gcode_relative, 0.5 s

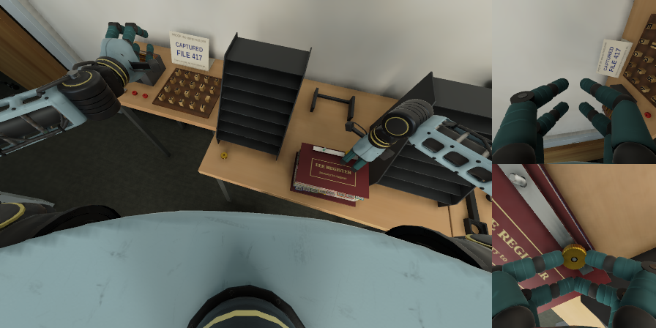R 376 -336 79, 0 -1 -100, 73 -69 0, 19, tips 19 -17 107, 19 18 108, -19 5 108, -19 -5 108. L 550 301 333, 98 0 -17, -17 0 -98, 13, tips 19 15 131, 19 -15 131, -19 -15 131, -19 15 131. Base. Head 4 67. Camera 111 3 616, 39 2 -92, 6 -100 0

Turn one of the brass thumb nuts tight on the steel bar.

T1 G91 G1 X-3.2 Y3.6 Z0.1 A-0.1 B-0.1 C-14.1 S3.8
